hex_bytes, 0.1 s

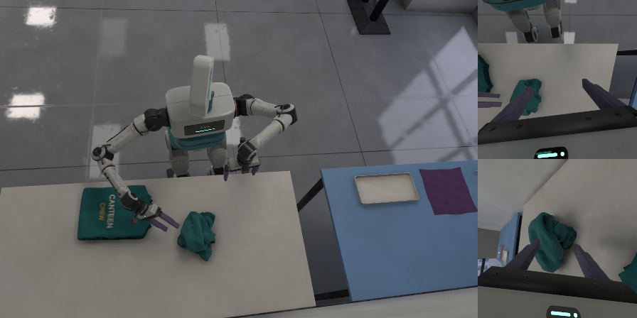R -142 1669 404, 74 59 -33, -62 78 1, 90. L 179 1443 609, 0 100 0, 97 0 26, 128. Base. Camera 2587, 11 90 43, 99 -12 0

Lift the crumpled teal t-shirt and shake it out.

7CF7A48967CA7A478B4C0800800800800800800000800800800
